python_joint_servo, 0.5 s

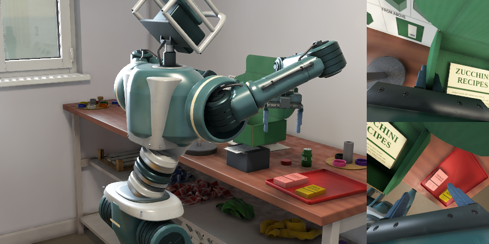R joints 120 27 -111 104 115 -78 16, 422 -83 184, -1 0 -100, 79 -61 -1, 96. L joints 112 61 -114 131 65 -69 75, 448 223 136, 51 -1 -86, -2 -100 0, 9. Torso joints 396. Base. Camera -773 -1261 577, 55 81 -22, 83 -56 1
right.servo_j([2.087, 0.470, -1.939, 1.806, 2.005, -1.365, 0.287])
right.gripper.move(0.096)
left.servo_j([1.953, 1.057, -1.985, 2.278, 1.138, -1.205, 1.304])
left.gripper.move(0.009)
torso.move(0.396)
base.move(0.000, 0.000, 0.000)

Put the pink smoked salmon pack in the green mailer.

right.servo_j([2.071, 0.538, -2.077, 1.887, 1.932, -1.239, 0.864])
right.gripper.move(0.090)
left.servo_j([1.952, 1.061, -1.985, 2.279, 1.139, -1.200, 1.305])
left.gripper.move(0.000)
